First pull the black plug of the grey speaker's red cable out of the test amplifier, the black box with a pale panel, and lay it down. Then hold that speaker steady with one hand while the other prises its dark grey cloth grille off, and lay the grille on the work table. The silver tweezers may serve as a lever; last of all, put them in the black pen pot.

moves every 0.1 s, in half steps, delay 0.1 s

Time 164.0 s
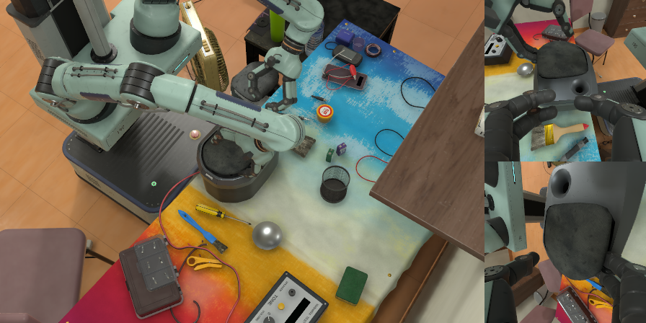C562 R472865448448582524569557454093t500441677i515558678m485556679e425789455 L493862484456572446423501564028t500526659i515476660m485476660e454762540

L474522470497498502500
L487512487
hold
hold
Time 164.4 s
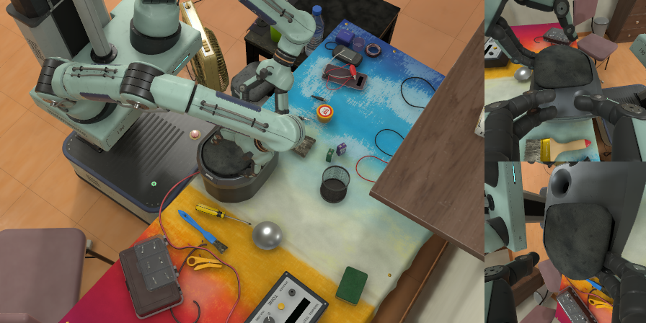C562 R472865448448582524569557454093t500441677i515558678m485556679e425789455 L490865479455570445423501563028t500526659i515476660m485476660e453763538

Lt500501500i500499501m500499500
Lt500512507i500488508m500488507
Lt500542514i500458515m500458515
Lt500568508i500426508m500425508
Lt500579491i500420493m500420493
Lt500556484i500444485m500444485
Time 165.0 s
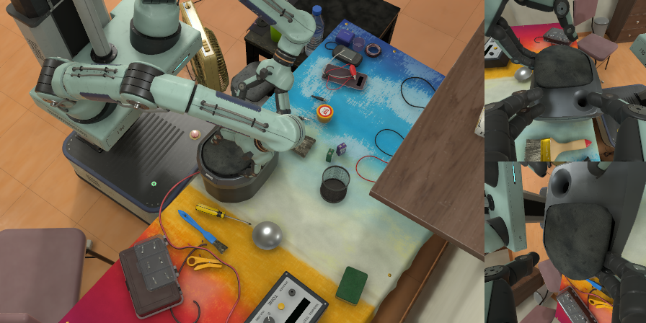C562 R472865448448582524569557454093t500441677i515558678m485556679e425789455 L490865479455570445423501563131t500576673i515423676m485423676e453763538

Li500472487m500473487
Lt500510494
hold
L499502498
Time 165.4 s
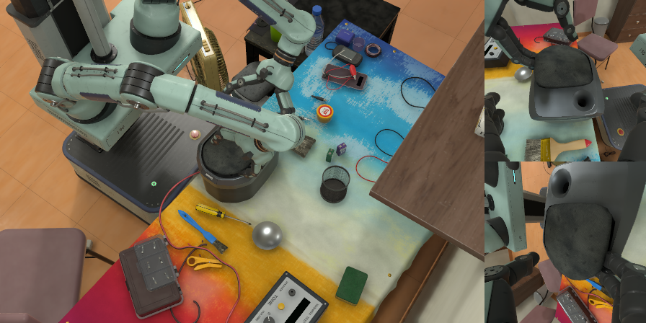C562 R472865448448582524569557454093t500441677i515558678m485556679e425789455 L490865479455570445423501563153t500619657i515381660m485382661e453763538

L494512492t500499501i500501500
L488524484
L483532478e492518470
L482536476
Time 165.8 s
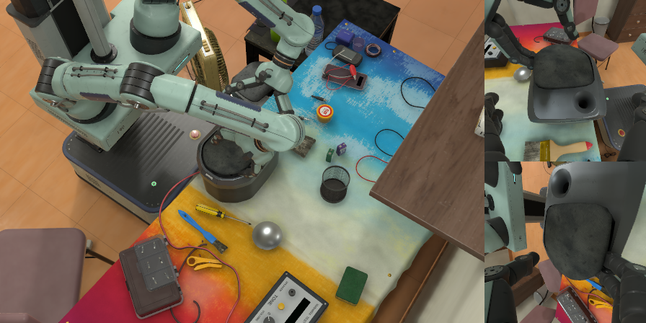C562 R472865448448582524569557454093t500441677i515558678m485556679e425789455 L488869477455570445423501564153t500618657i515382660m485382661e452765535

L482538476502500499500
L482538476
L482536476
L482536476
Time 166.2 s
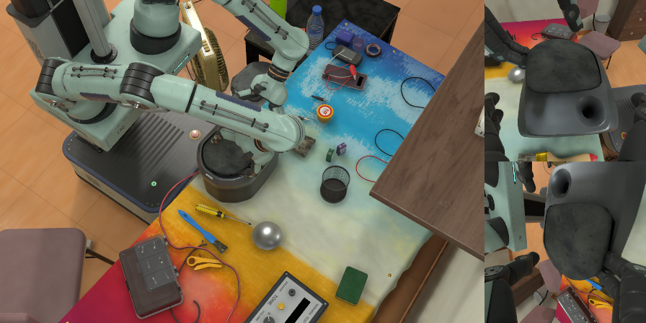C562 R472865448448582524569557454093t500441677i515558678m485556679e425789455 L485877472455571446423500564153t500618657i515383661m485382661e451769529

L484532479
L487526483
L493514490
hold
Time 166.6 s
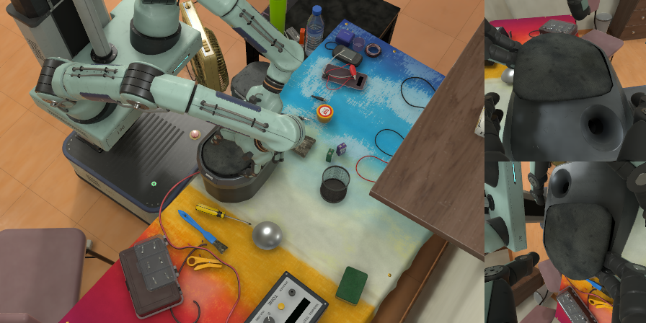C562 R472865448448582524569557454093t500441677i515558678m485556679e425789455 L481883468455571446423500564153t500618657i515383661m485382661e451772525

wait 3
Lt500497503i500504502m500504502
Lt500493506i500508505m500508504
Lt500490509i500511507m500510507
Lt500489509i500512508m500511507
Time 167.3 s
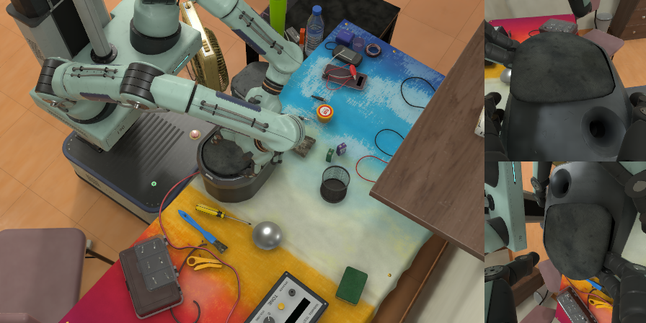C562 R472865448448582524569557454093t500441677i515558678m485556679e425789455 L481883468455571446423500564153t500613662i515389665m485388664e451772525

Lt500501499i500511508m500499499
L499502498i500511508m500497498
Lt500484509i500508504m500506503
Lt500467516i500518506m500518509
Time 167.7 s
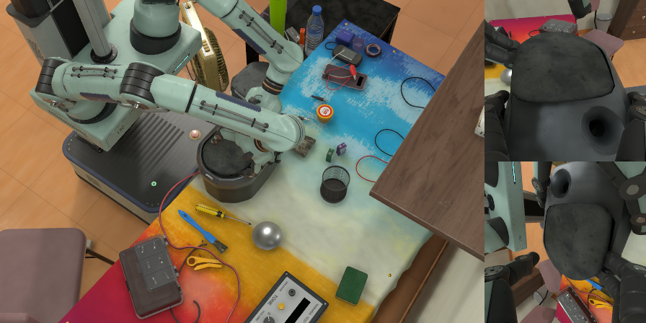C562 R472865448448582524569557454093t500441677i515558678m485556679e425789455 L482883468456571445423501563153t500614661i515395670m485387663e451772526

L498502501501500502500t500455518i500528509m500528513
Li500530511m500525512
Lt500459516i500531511m500523511
hold
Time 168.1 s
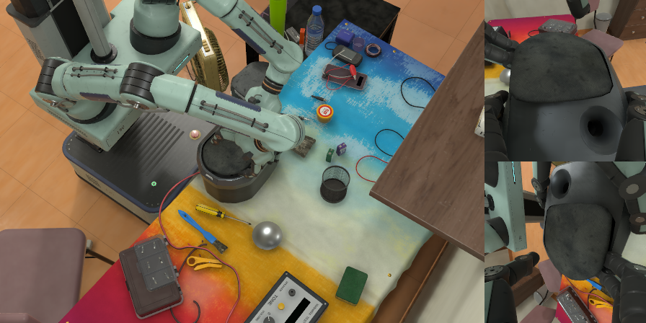C562 R472865448448582524569556454094t500441677i515559678m485557679e425789455 L481883468455571446423500564153t500608665i515394668m485392665e451772526

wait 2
L500506497
L500510497
R502498499
R503496498 L500512497i500532512
R505494496
R506492495 Li500531512m500524512
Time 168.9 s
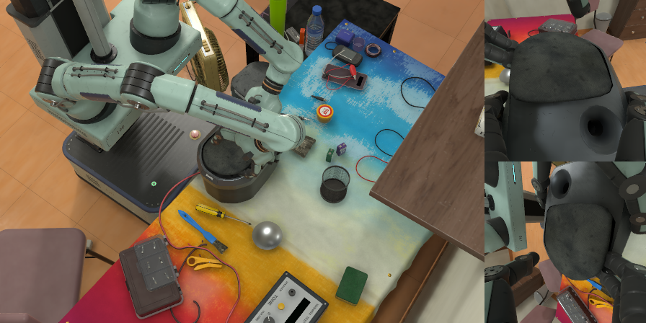C562 R473865447448582524568557454094t500441677i515559678m485557679e426790455 L481883468455571446423500564153t500609665i515394668m485392665e451772525

R508490494
R510488493
R511486491
R511484491 L500512500
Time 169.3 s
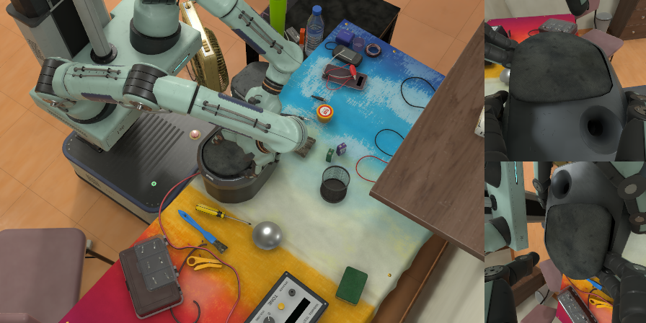C562 R473865447447581525568558455095t500441677i515559678m485558679e427792455 L481883468456571446423500563153t500608666i515394668m485392665e451772525

hold
R508486494
R508486494
hold
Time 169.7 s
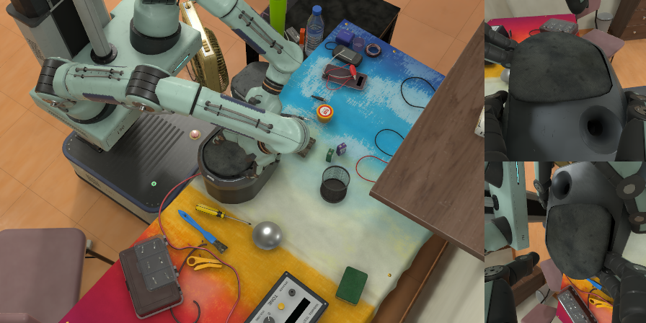C562 R474864447446580525567559456095t500441677i515560678m485558679e428793455 L482883468456571446422500563153t500608666i515394668m485391665e451772526

hold
R510484493
R513482490
R514482489
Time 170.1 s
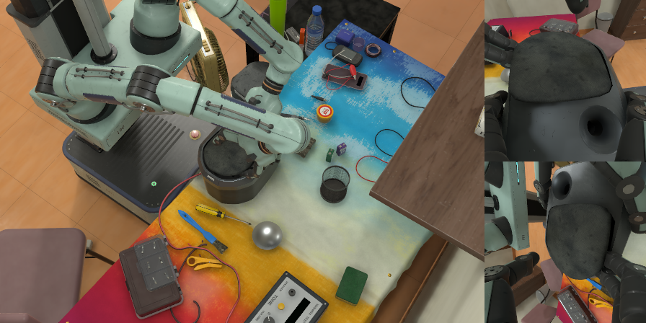C562 R474864447446580525567560456096t500441677i515560678m485558679e428793455 L482883468456571445422500563153t500608666i515393668m485391665e451772526

R515480486
R515478486 Li500533512m500526512
R515478483
R515476483 L494514502
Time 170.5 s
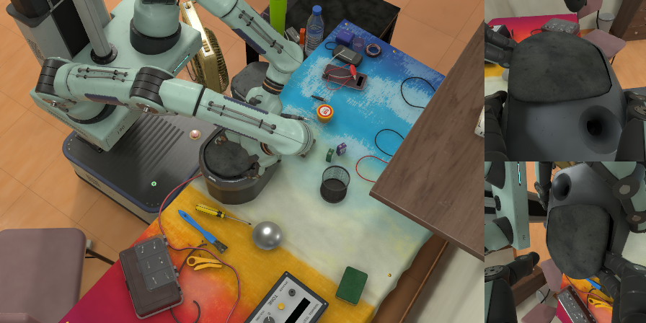C562 R475864446445579526567560457095t500441677i515560678m485558680e430796456 L482882468457571445421500562153t500607666i515392667m485390664e451772526

R515476483
R517476482 Lt500461514i500533513m500526513
R517476482
hold
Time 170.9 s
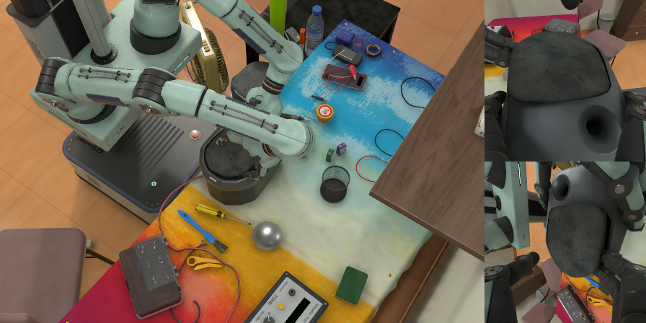C562 R477862444446580525567559456098t500441677i515563678m485560679e431797456 L482882467456571445422500562153t500606667i515392667m485390664e451772525

Rm500498500
Rm500500501
R502498499i500495500m500501500
Ri500497500 L495512506
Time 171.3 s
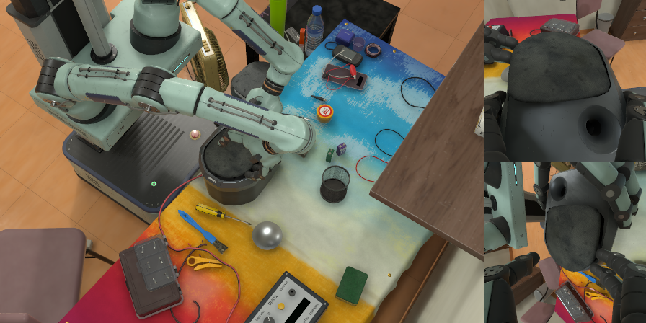C562 R478860443448582524569556454097t500442677i515564678m485559680e431796456 L482883467456571446422499563153t500606667i515392667m485390664e451772525

hold
R498500501
R497498502i500498500
R497496502
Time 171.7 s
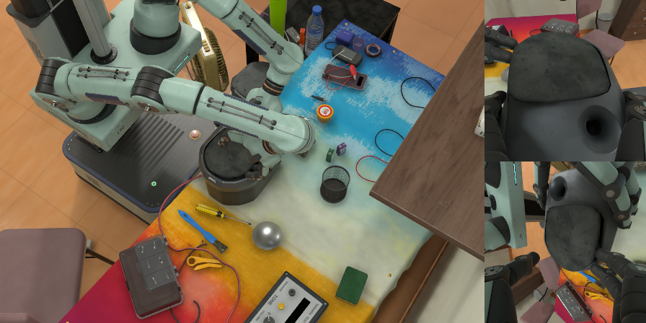C562 R478860443448582523569556454098t500442677i515564677m485559679e430795456 L482883467456571446422499563153t500606667i515392667m485390664e451772525

R498492504
R498490504i500498500
R497490502
R497490502
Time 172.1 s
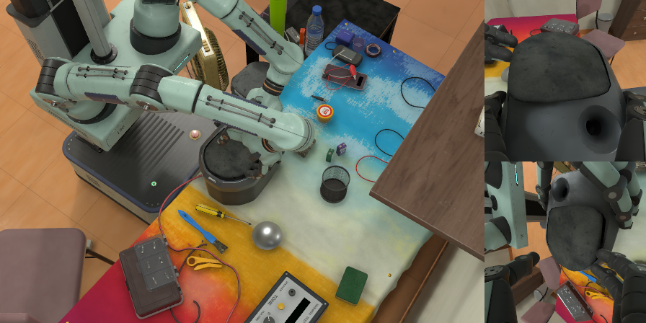C562 R477859444448582524569556454098t500442677i515566677m485559679e430794457 L482883467456571446422499563153t500606667i515392667m485390664e451772525

R497492502
Ri500498500
hold
hold
hold
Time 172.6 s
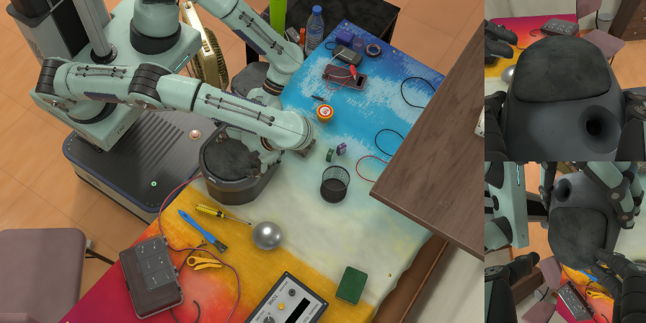C562 R477858444448582524569556454097t500442677i515564677m485559679e429793457 L482883467456571446422499563153t500606667i515392667m485390664e451772525

hold
R500504500
hold
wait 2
R494486499499504496500 L496510505
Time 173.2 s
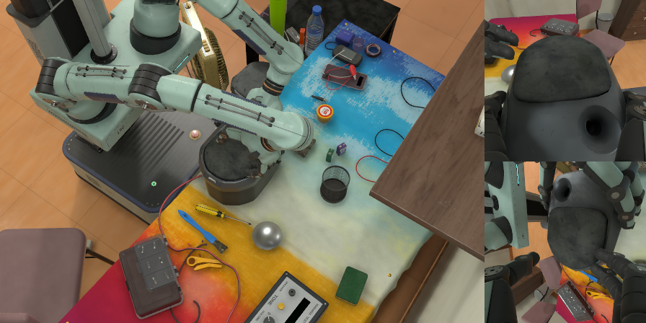C562 R477858444448582524569556454097t500442677i515564677m485559679e429794457 L482883467456571446422499563153t500606667i515392667m485390664e451772525

R486470498497510490500 L498506504500500500500
R476448496495516484500 L500502503
R473438498494520482500 L500502500
R482456499495514486500 L500500500
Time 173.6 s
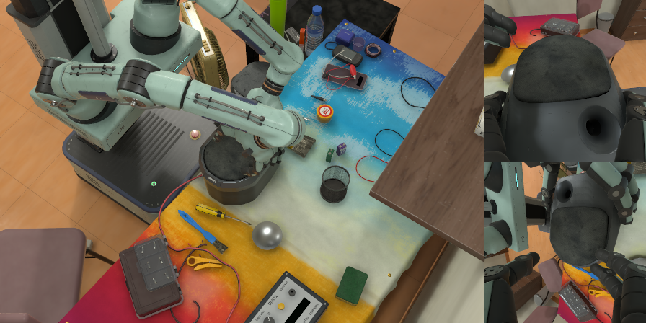C562 R474851443457587525569550447097t500442677i515564677m485559679e418780454 L482882467456572446422499562153t500606667i515392667m485390664e451772525

R493484500 L500500500500500500500
hold
hold
L500502500
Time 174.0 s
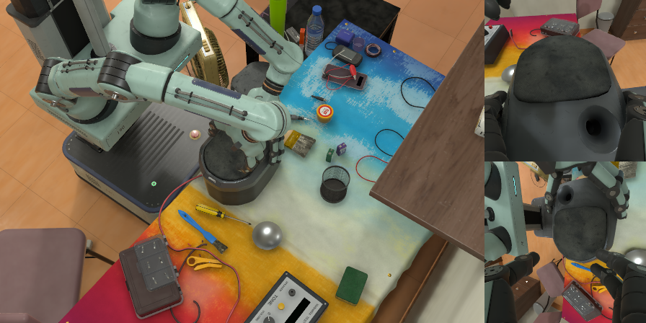C562 R472847444462589525569546443097t500442677i515564677m485559679e415777454 L482882467456572446422500562153t500606667i515392667m485390664e451772526

R500500500
R497494500502502499500 Lt500471512i500524510m500519510
R485472494501514492500 Lt500491505i500508504m500506504
R470446488500526487500 Lt500500499i500499500m500500501
